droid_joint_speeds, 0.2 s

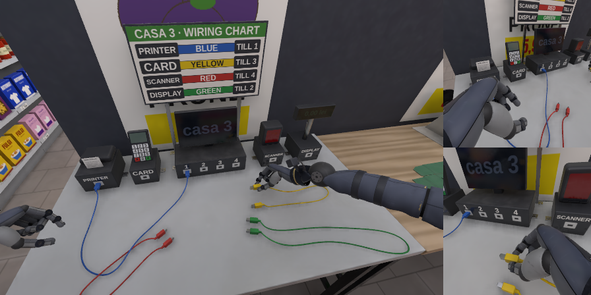R joints 50 67 -74 98 -90 21 -146, 548 -249 72, 0 65 -76, 100 -3 -3, 2, tips 14 34 125, 16 59 126, 6 44 64, -10 41 57, -22 41 52. L joints -19 63 20 111 105 -55 2, 441 331 178, -3 -65 -76, -98 17 -11, 13, tips 14 -27 124, 15 -67 125, 7 -44 74, -10 -40 66, -21 -39 59. Torso joints 731. Base. Head -12 40. Camera 133 -18 632, 75 -16 -64, -21 -98 0

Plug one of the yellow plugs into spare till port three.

[0.01, 0.00, 0.00, 0.00, -0.01, 0.01, 0.02, 1.00, 0.000, 0.000, 0.000, 0.000, 0.000, 0.000, 0.000, 0.006, -0.005, -0.002, 0.005, -0.002, 0.000, 0.000, 0.000, 0.00, 0.00, 0.00, 0.00, 0.00, 0.00, 0.00, 0.86, 0.000, 0.000, 0.000, 0.000, 0.000, 0.000, 0.000, 0.000, 0.000, 0.000, 0.000, 0.000, 0.000, 0.000, 0.000, 0.000, 0.000, 0.000, 0.00, 0.00, 0.00]
